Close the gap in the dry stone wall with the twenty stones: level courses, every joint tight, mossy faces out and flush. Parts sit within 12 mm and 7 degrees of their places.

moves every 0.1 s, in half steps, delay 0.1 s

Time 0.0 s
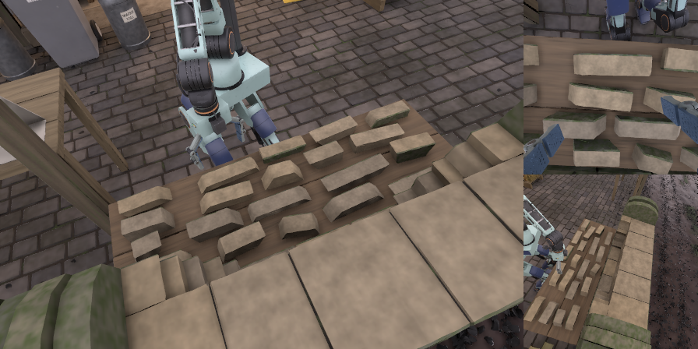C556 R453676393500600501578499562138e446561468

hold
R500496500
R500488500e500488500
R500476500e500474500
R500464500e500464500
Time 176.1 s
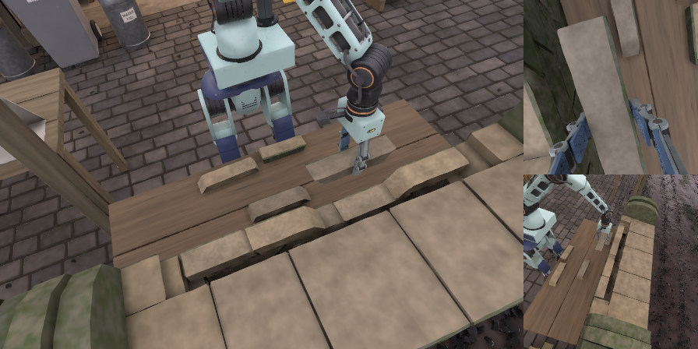C556 R541664369500600500464500593059e487539412

R481424424499502502500
R484430424
R492444420498502499500
R500458423
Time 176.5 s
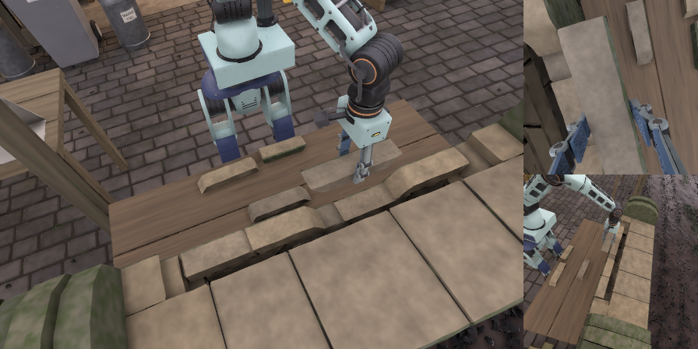C556 R537649353499600501465499594059e484540410

R507472434
R510482449
R507490475
R502490491
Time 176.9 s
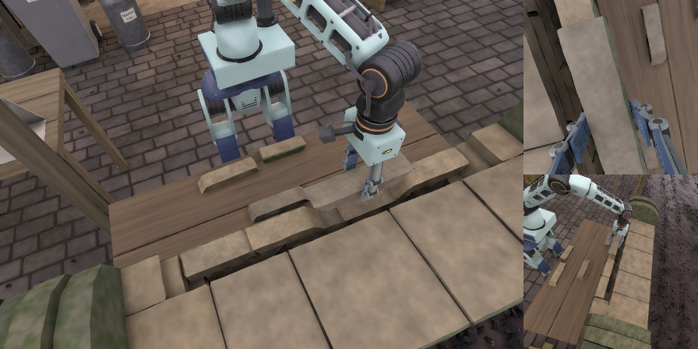C556 R539644339500600501465499594059e486547404

hold
hold
hold
hold
hold
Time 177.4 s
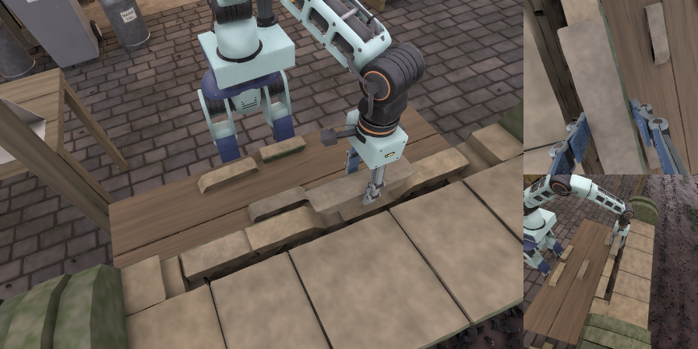C556 R539644338500600500465500594059e486548403

R500490503
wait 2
R499504502
R499520502
R499532502
R499534502
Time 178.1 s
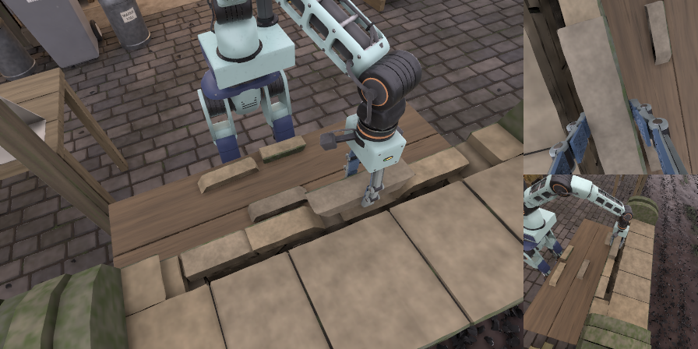C556 R539648338500600500465500594059e486548403

R499532502
R499526502
R499516502
R500512503
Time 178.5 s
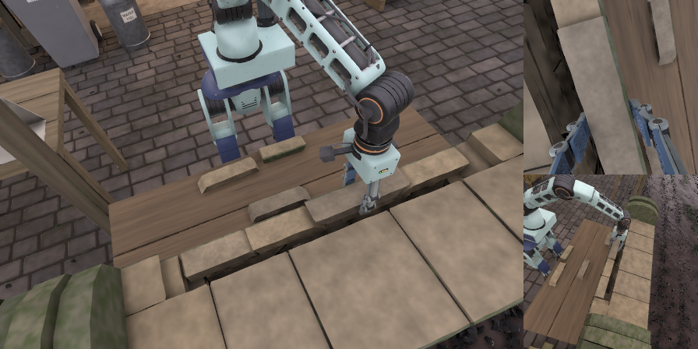C556 R539656338500600500465500594059e487551401

R500506503
R499506502500500500512
hold
hold
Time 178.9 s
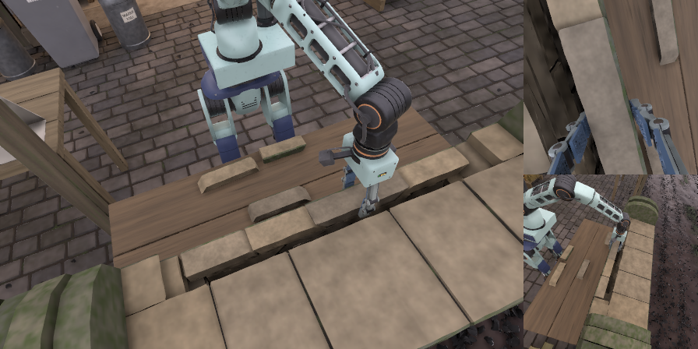C556 R539658338500600500465500594064e487553400

hold
hold
hold
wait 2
R502502501
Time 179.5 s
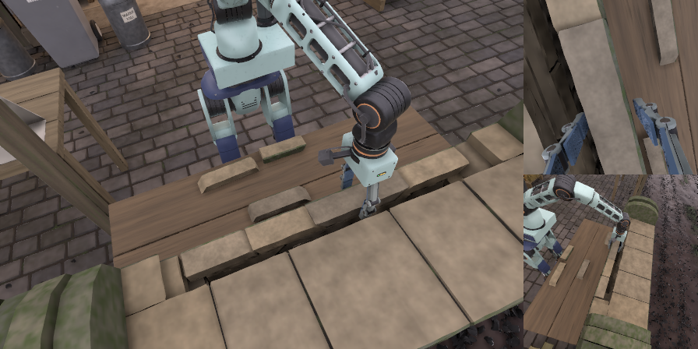C556 R539658338500600500466500594071e487553400

hold
R500502500
hold
hold
hold
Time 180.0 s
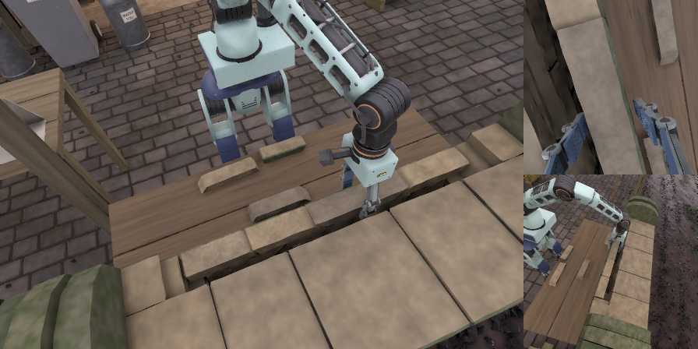C556 R539659338500600500465500594071e487553400

R500476500
R499450502
R494434513
R488436531
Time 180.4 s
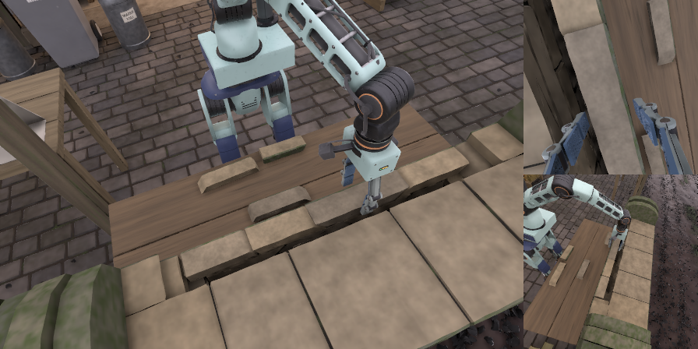C556 R539652338500600500465500594071e487551401

R477462558
R467494581500500500506e466444549
R457522589e465450547
R449542580e470464538
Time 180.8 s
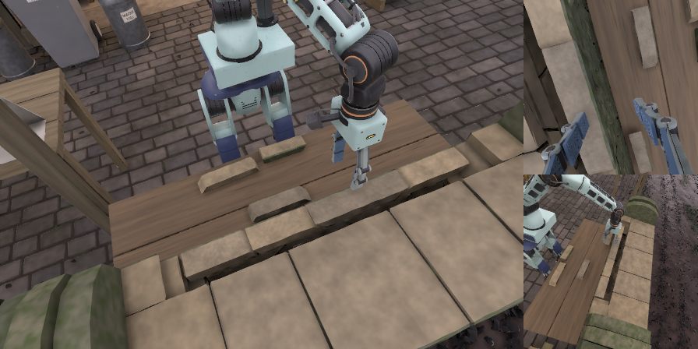C556 R533646352501600499466501594076e481539410

R448562559
R445578543502502501500
R448584530
R447590522
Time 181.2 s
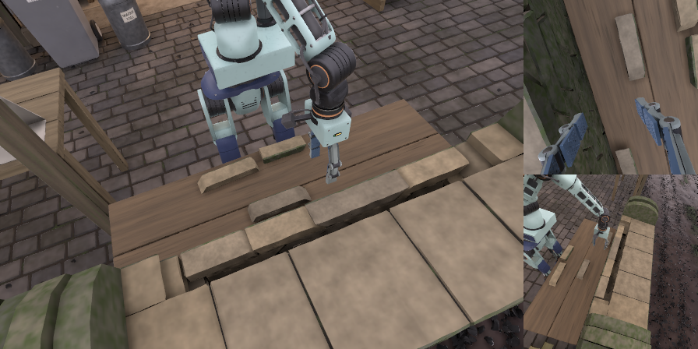C556 R521660364500600499466501594077e476534416

R448592517
R448592517
R449590519
R448590520500502500500
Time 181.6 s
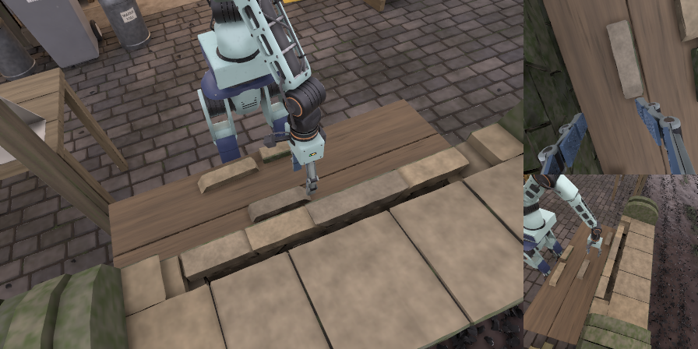C556 R510680368500600500466500594077e474539409

R448588520
R447590519
R451588517
R454582517
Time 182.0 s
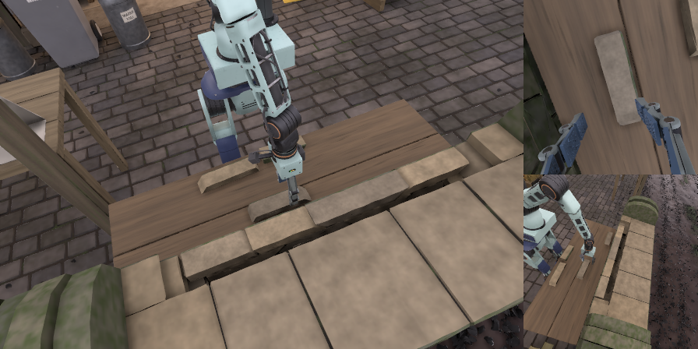C556 R498700372501600500467500595077e474548401

R463564514
R473544509
R486522504
hold
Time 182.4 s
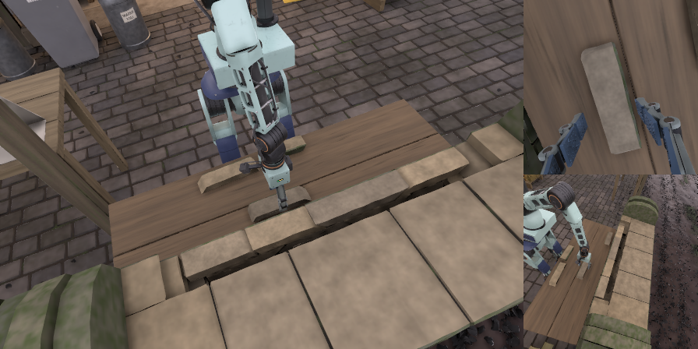C556 R491713375500600500467500595077e476558395

hold
hold
hold
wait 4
R504512501
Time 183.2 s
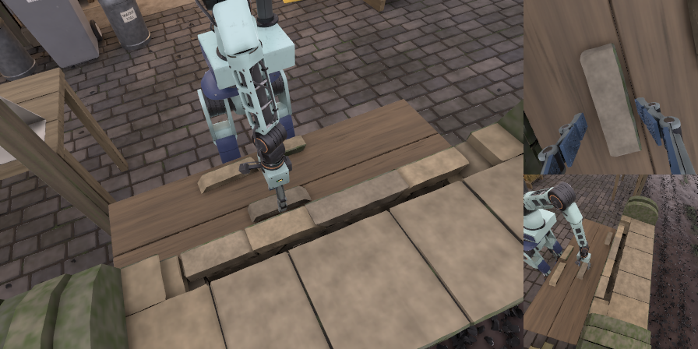C556 R491713375500600500467500595077e477558394

R508526503
R506534502
R503534500
R500530500
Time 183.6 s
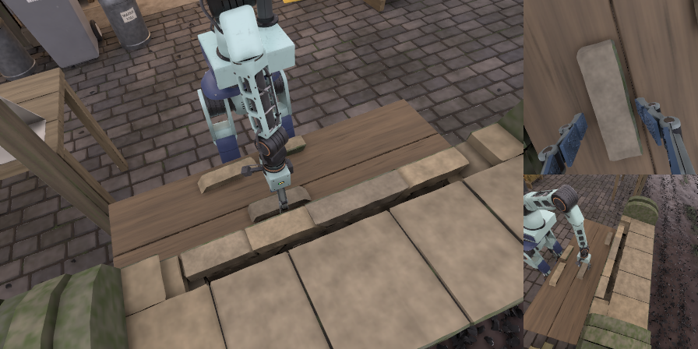C556 R492717375500600500467500595077e480562393

R500524500
R502512501
hold
hold
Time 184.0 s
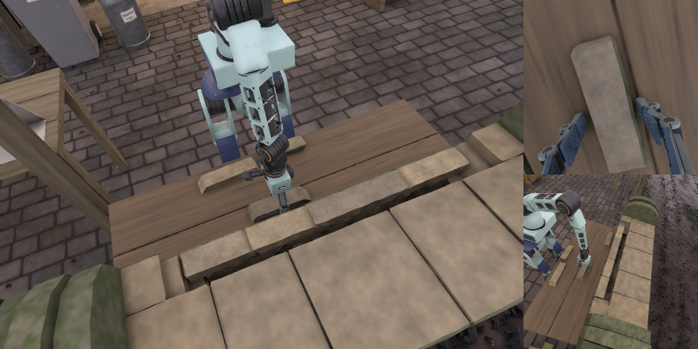C556 R492722375500600500467500595077e482566391

R498500499500500500467
hold
hold
hold
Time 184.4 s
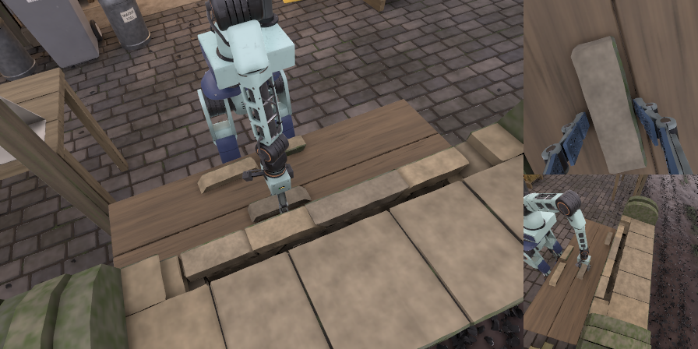C556 R492722376500600500467500594067e482566391

hold
hold
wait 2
R502476494
R502450494
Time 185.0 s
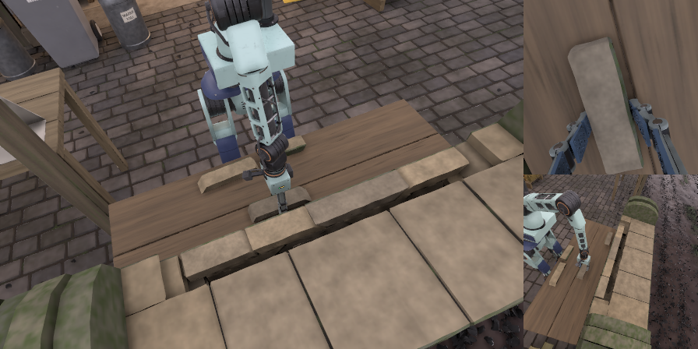C556 R492722376500600500467500595059e481566391

R500424497
R495406496
R490400484
R478402473
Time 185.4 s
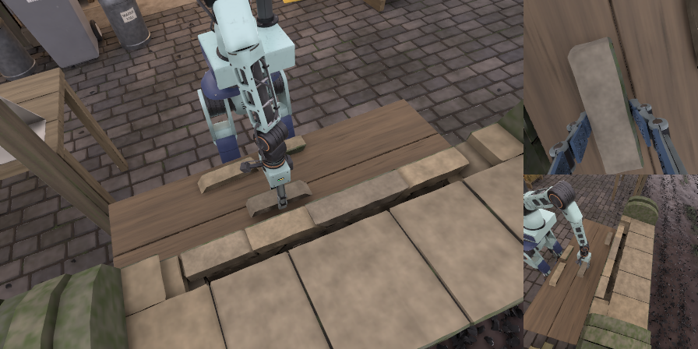C556 R492709375500600500467500595059e475555396

R470408461500498500500
R466408450
R465408447
R468412447
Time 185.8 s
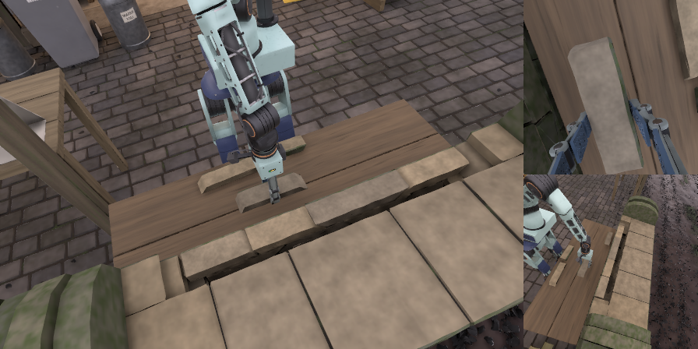C556 R486689367500600500466500594059e461544405

R469412442
R469414442
R472414439499498502500
R474416439
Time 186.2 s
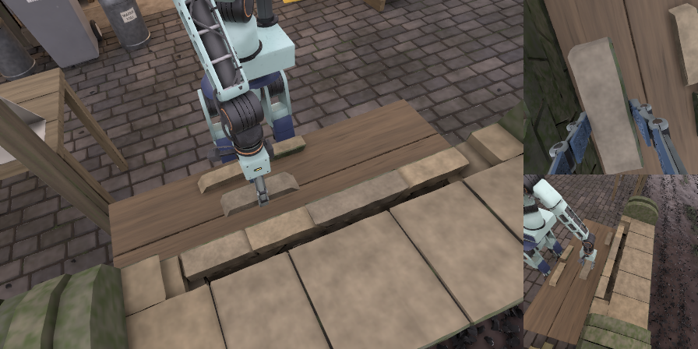C556 R480671355500600501466500594059e453539412

R477420439
R475418434
R478422434
R481422431
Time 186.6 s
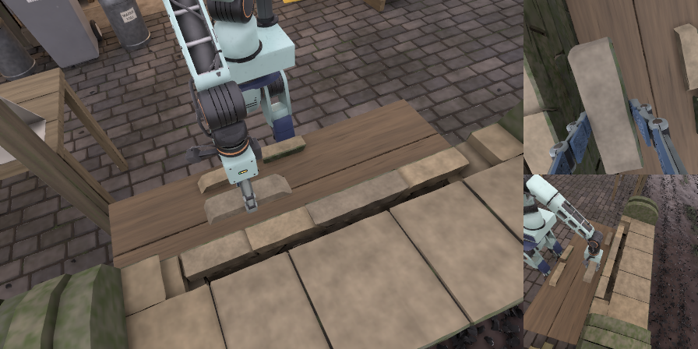C556 R474654342500600501465499594059e451539413

R480428428
R480436425
R478450421497500500500
R480464423
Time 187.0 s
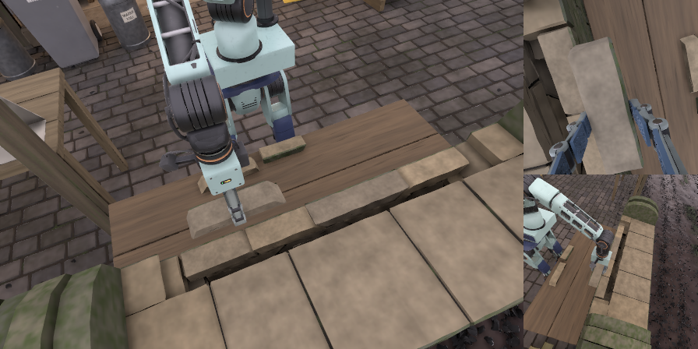C556 R470640326500600501465499594059e451544407

R481478437
R486486450
R491490473
hold
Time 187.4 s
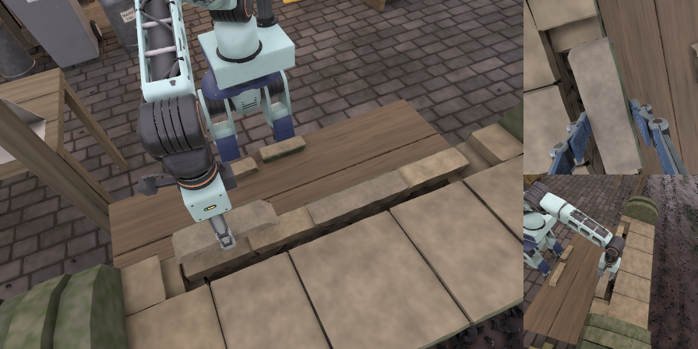C556 R467636312500600501465499594059e454555398

R499492502
hold
hold
hold
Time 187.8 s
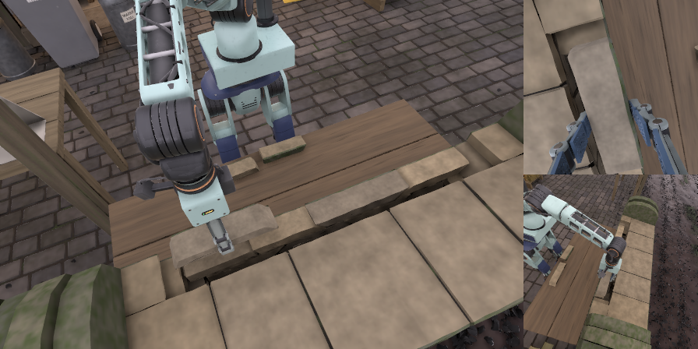C556 R466635310500600500465500594059e454556397

hold
R500492503
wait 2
R491506498
R481520495
R472530493
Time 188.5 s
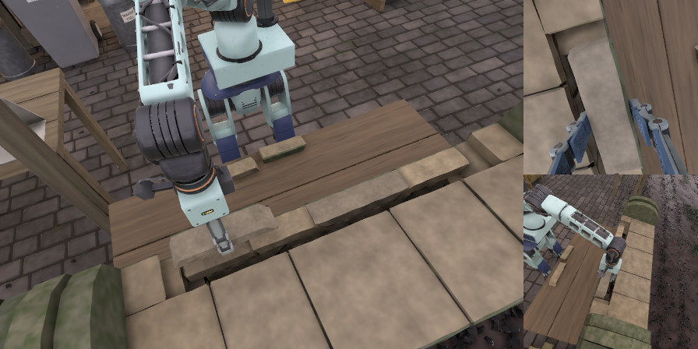C556 R466636310500600500465500594059e454556397

R472530493
R475526493
R479522494
R482516493
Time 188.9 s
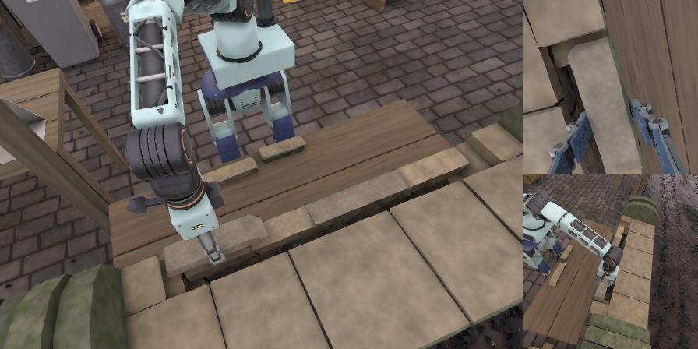C556 R460644308500600500465500594059e451560395

R485512496
R490506500
R494506501500500500512
hold
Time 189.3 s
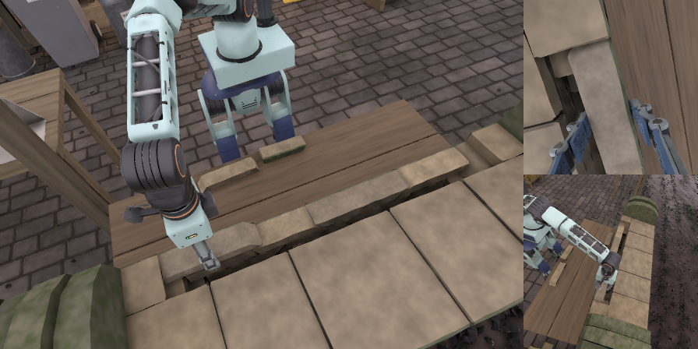C556 R457648307500600500465500594059e450563394

hold
hold
hold
hold
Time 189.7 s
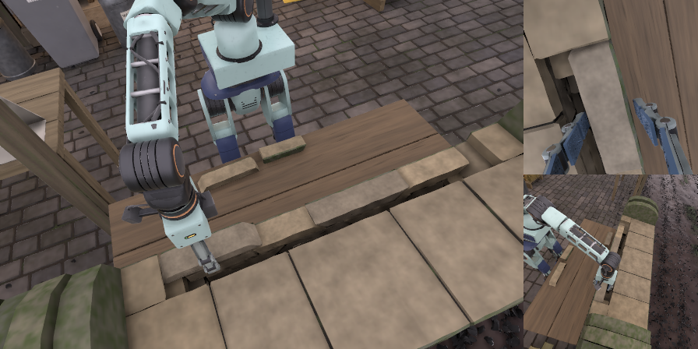C556 R457648307500600500465500594071e450563394

hold
hold
R500502500
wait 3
R500476500
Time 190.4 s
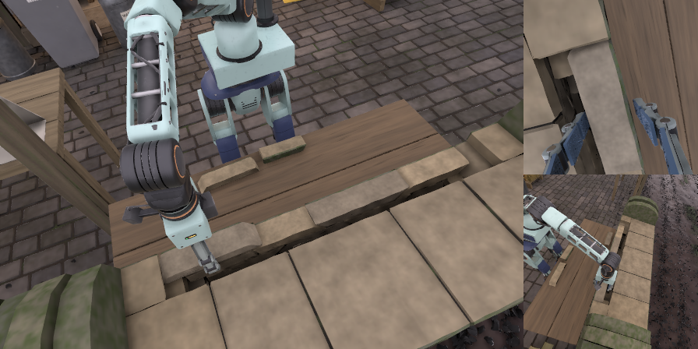C556 R457649307500600500465500594071e450563394

R502450504
R507440526
R513448551
R517470578
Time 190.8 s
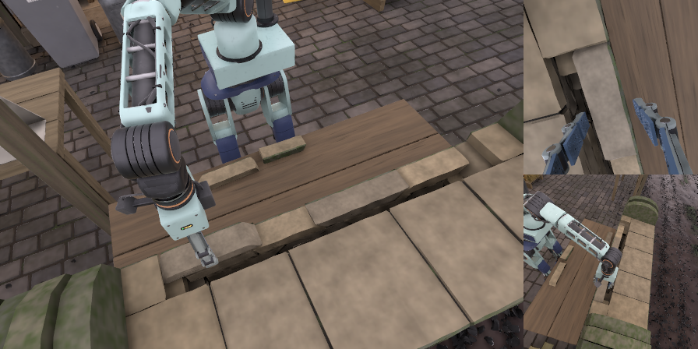C556 R457640309500600500465500594071e450558396

R522494597500500500506
R528516604
R527530601e496442563
R528546594e497460549
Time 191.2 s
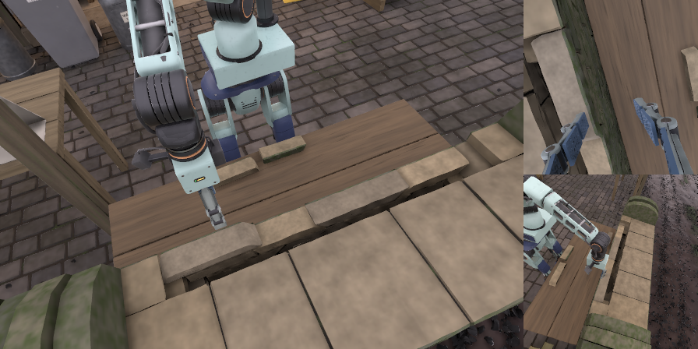C556 R462638329500600499465501594077e448540412

R530558588
R531570580
R530574572
R529580569503502500500
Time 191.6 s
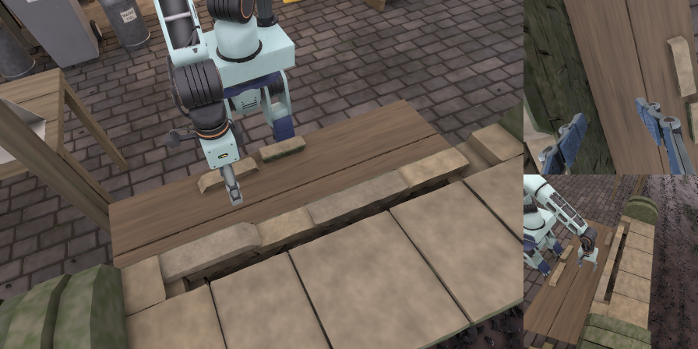C556 R468650348500600499465501594077e449533421

R531580570
R529578569
R529578569
R528576568500502500500
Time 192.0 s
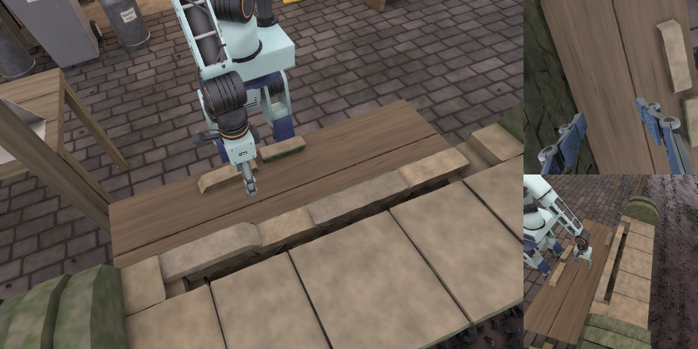C556 R474667364500600500466500594077e452533419

R529578569
R529578569
R531580570501500498500
R530580572501502498500
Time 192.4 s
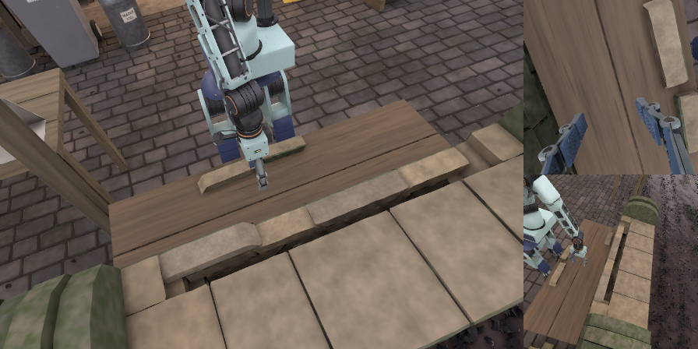C556 R480684379499600500467500594077e459536414

R529578569
R531576568
R529570564
R523558554
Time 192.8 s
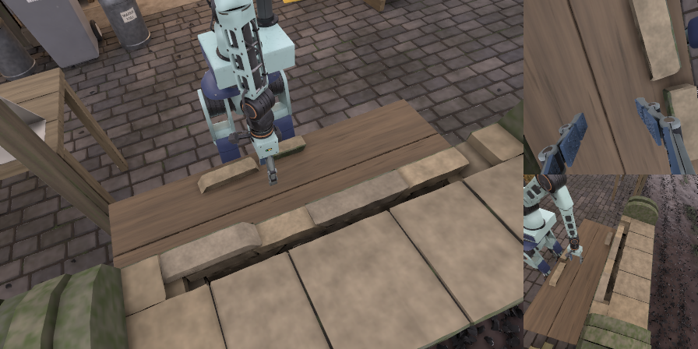C556 R486701394500600500468500595077e480544405

R514540537500500500500
R507522521
hold
hold
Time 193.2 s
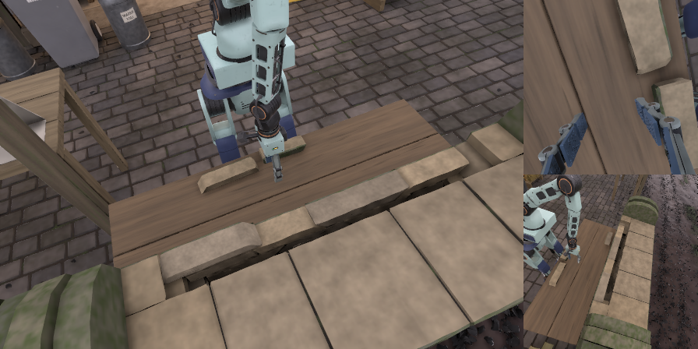C556 R489711402500600500469500595077e498553403

hold
B497502500
B488508500
B476516501
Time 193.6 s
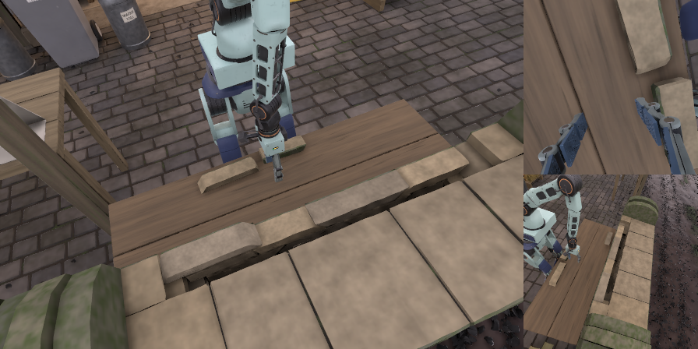C556 R489711403500600500468500595077e498553403

B466524501
B461528500
B460529500
R500500500 B464525500
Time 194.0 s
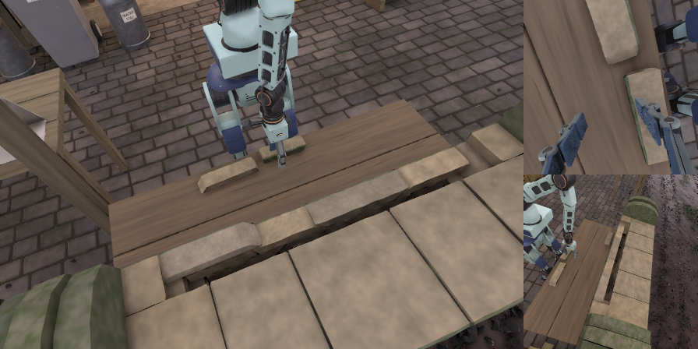C556 R493711418500600500468500595077e502553419

B473519501
B485511500
hold
hold
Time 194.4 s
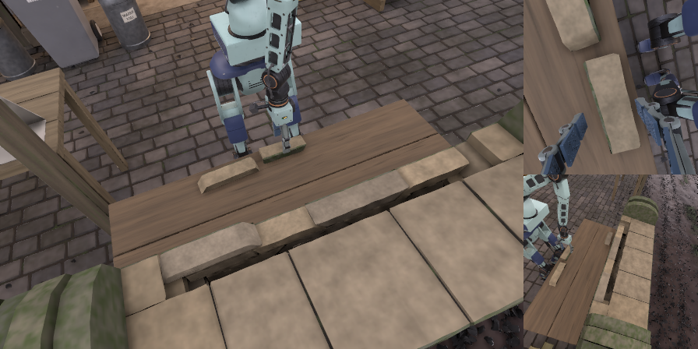C556 R497711433500600500468500595077e506553433

hold
hold
hold
R500516500
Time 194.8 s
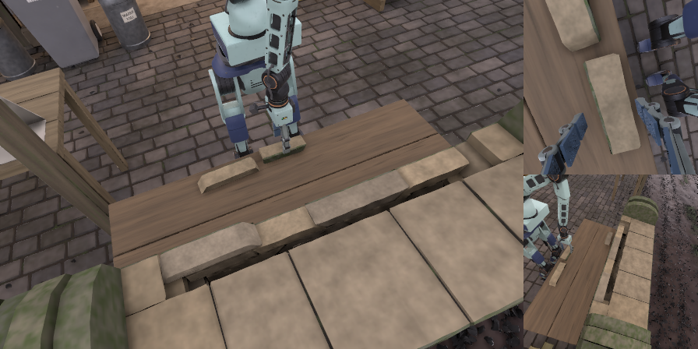C556 R497711433500600500468500595077e506553433

R502532501
R502540501
R500540500
R500536500
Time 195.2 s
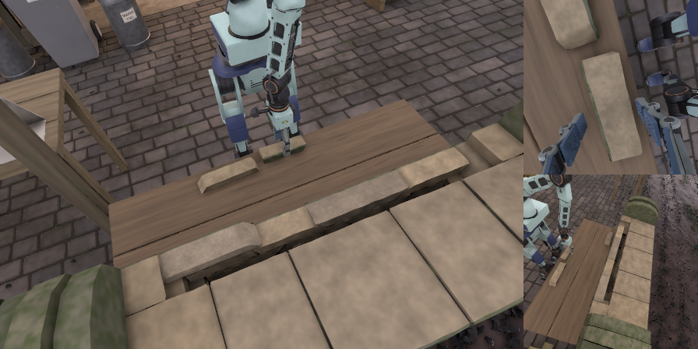C556 R497716433500600500468500595077e509559430

R500526500
R500514500
R500504500
hold
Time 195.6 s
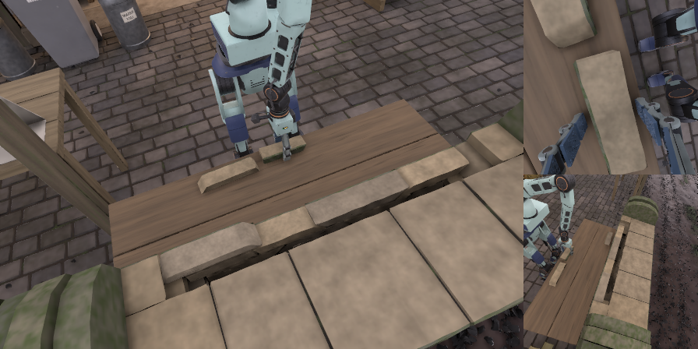C556 R497722433500600500468500595077e513566428

R500500500500500500467
hold
hold
hold
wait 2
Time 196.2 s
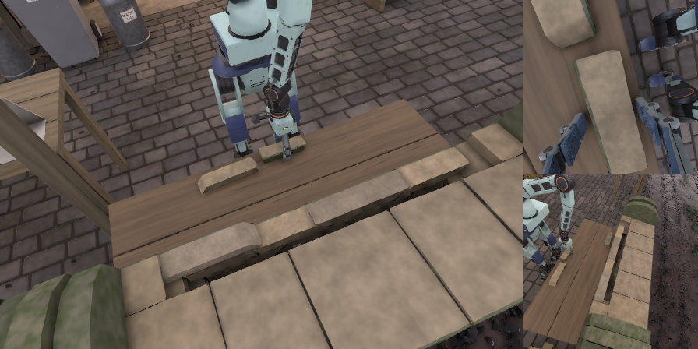C556 R497722433500600500468500595073e513566428

hold
hold
R501498496
R501486496
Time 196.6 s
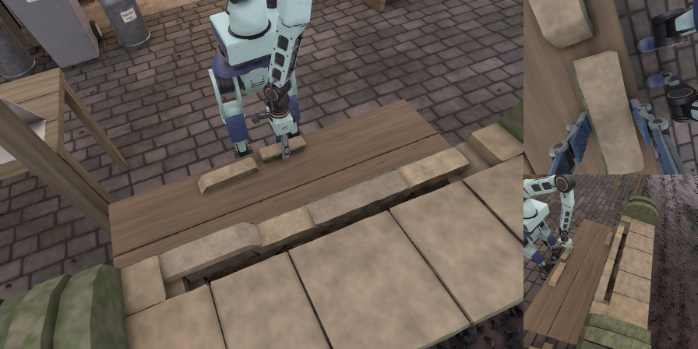C556 R497722433500600500468500595059e513566428

R501470496
R499454502
R499442502
R500448500
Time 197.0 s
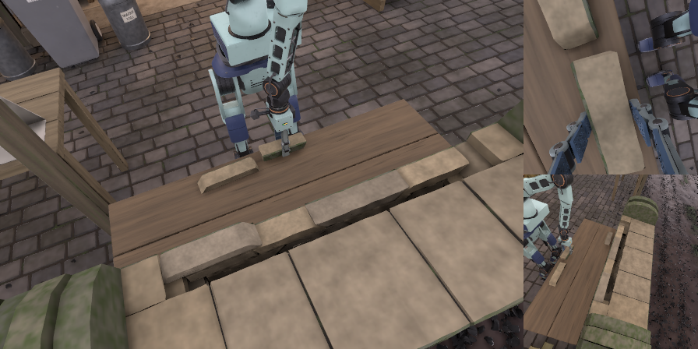C556 R497716433500600500468500595059e510561430

R500462500
R500480500
hold
hold
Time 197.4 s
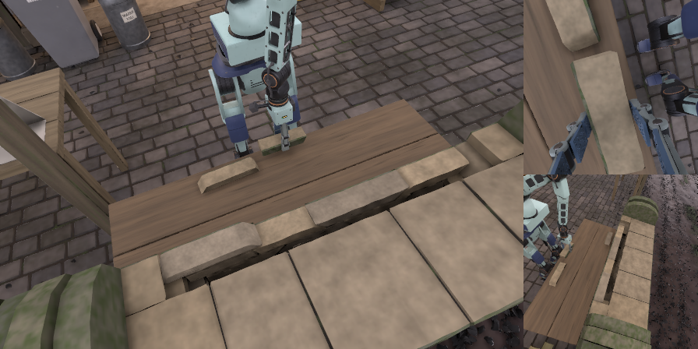C556 R497710433500600500468500595059e505552434

hold
hold
hold
R501496498
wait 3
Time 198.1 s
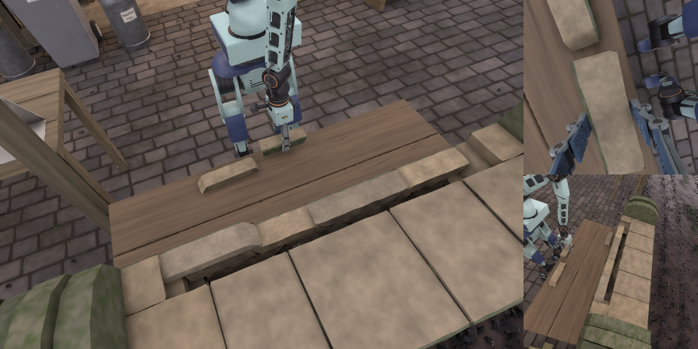C556 R498710432500600500468500595059e505552434

B504502500
B515507500
B529514499
B537519499
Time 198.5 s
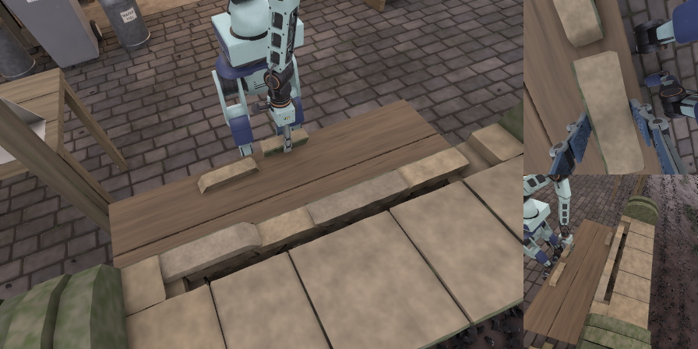C556 R500710430500600500468500595059e507552432

B536519499
B527514500
B512506500
R495494503
